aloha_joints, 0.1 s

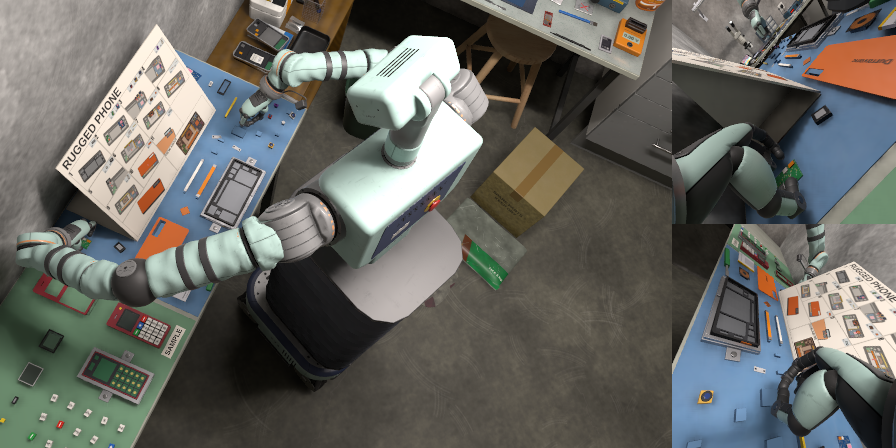R joints 44 29 -52 100 77 -72 7, 413 8 862, 0 0 -100, 25 97 0, 0, tips 14 35 88, 17 43 89, 6 37 55. L joints 35 71 -58 51 -61 73 54, 420 513 808, 0 0 -100, -40 92 0, 16, tips 14 -19 91, 14 -59 92, 5 -36 62. Torso joints 296. Base. Camera -190 596 2297, 16 -37 -92, -66 -73 17
[0.611, 1.243, -1.019, 0.894, -1.073, 1.283, 0.936, 0.20, 0.014, -0.019, 0.091, 0.014, -0.059, 0.092, 0.005, -0.036, 0.062, 0.767, 0.510, -0.916, 1.742, 1.351, -1.259, 0.116, 0.00, 0.014, 0.035, 0.088, 0.017, 0.043, 0.089, 0.006, 0.037, 0.055, 0.296, 0.000, 0.000, 0.000]

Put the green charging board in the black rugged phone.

[0.609, 1.225, -1.021, 0.872, -1.072, 1.283, 0.923, 0.20, 0.014, -0.019, 0.091, 0.014, -0.059, 0.092, 0.005, -0.036, 0.063, 0.767, 0.510, -0.916, 1.742, 1.351, -1.259, 0.116, 0.00, 0.019, 0.054, 0.073, 0.021, 0.025, 0.074, 0.005, 0.037, 0.053, 0.296, 0.000, 0.000, 0.000]
